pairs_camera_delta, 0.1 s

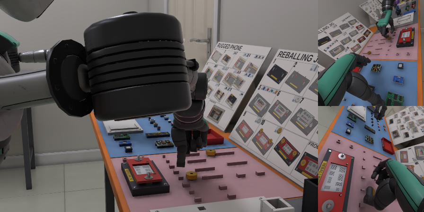R 51 127 834, 0 97 24, 13 -24 96, 11, tips 17 28 106, 17 66 108, 7 43 74, -10 40 66, -21 39 59. L -66 13 1100, 7 99 -8, -79 11 60, 96, tips 15 12 123, 21 -106 124, 4 -106 125, -13 -107 122, -28 -104 102. Base. Camera 335, 0 -98 -21

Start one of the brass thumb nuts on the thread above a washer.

R: position x=+18 y=+10 z=-5 rotation rx=+0.0 ry=-14.7 rz=-3.2 grip=+1 thumb thumb_x=+0 thumb_y=+0 thumb_z=+0 index index_x=-1 index_y=+1 index_z=+0 middle middle_x=+0 middle_y=+0 middle_z=+0 ring ring_x=+0 ring_y=+0 ring_z=+0 little little_x=+0 little_y=+0 little_z=+1 | L: position x=+0 y=+0 z=+0 | base forward=+0 left=+0 turn_left=+0.0
